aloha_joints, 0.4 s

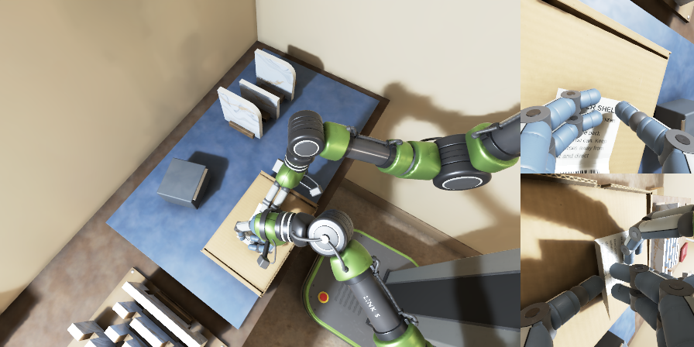R joints -25 5 103 10 -103 -59, 457 82 131, 5 78 -63, 4 63 78, 5, tips 0 -12 143, 12 11 146, -12 11 146. L joints -28 -17 119 -53 -57 -136, 469 167 124, 40 29 -87, 89 11 44, 12, tips 0 16 146, 12 -15 146, -12 -12 145. Torso joints 702. Base. Camera 358 244 795, 24 -33 -91, -85 -52 -4
[-0.491, -0.297, 2.074, -0.926, -0.996, -2.367, 0.10, 0.000, 0.016, 0.146, 0.012, -0.015, 0.146, -0.012, -0.012, 0.145, -0.438, 0.086, 1.805, 0.175, -1.790, -1.027, 0.04, 0.000, -0.012, 0.143, 0.012, 0.011, 0.146, -0.012, 0.011, 0.146, 0.702, 0.000, 0.000, 0.000]

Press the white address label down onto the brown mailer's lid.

[-0.583, -0.261, 2.035, -0.973, -1.071, -2.308, 0.17, 0.000, 0.016, 0.146, 0.012, -0.015, 0.147, -0.012, -0.032, 0.151, -0.438, 0.088, 1.803, 0.176, -1.790, -1.026, 0.06, 0.000, -0.013, 0.144, 0.012, 0.010, 0.146, -0.012, 0.010, 0.146, 0.702, 0.000, 0.000, -0.001]
